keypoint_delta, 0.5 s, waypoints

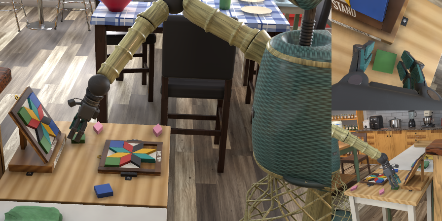R -335 984 1865, -43 90 -3, -7 0 100, 69. Camera 1021, 1 42 91, 100 -3 0

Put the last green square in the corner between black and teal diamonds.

R500492500497500526502501474
